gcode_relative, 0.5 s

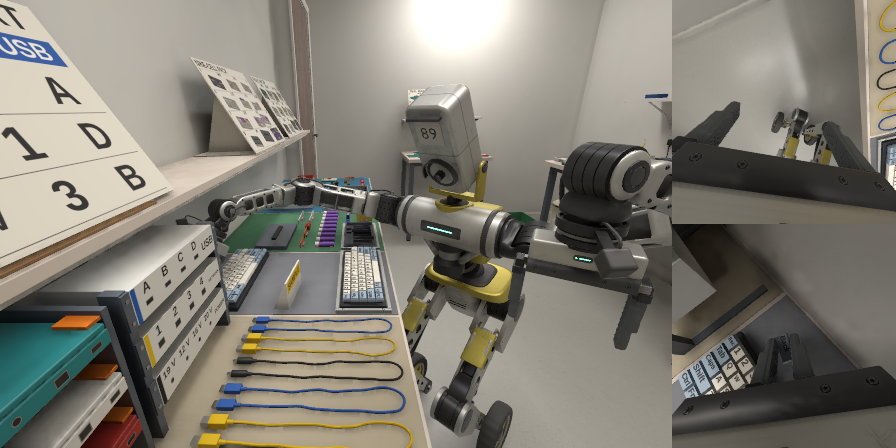R 667 -376 836, 64 17 -75, 26 -96 0, 17. L 400 340 954, 0 0 -100, 19 -98 0, 110. Base. Camera 865 384 1239, -64 -68 -35, -72 69 -4

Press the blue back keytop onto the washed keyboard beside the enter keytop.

T1 G91 G1 X-82.9 Y29.0 Z44.9 A-0.2 B-0.2 C4.9 S13.1
